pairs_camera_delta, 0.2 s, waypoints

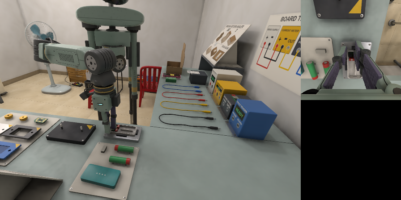R -156 100 543, -4 88 48, 12 -47 88, 19. Base. Camera 1241, 5 -88 -47

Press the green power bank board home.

position x=+2 y=-1 z=-8 rotation rx=-0.8 ry=-0.3 rz=+0.6 grip=+6
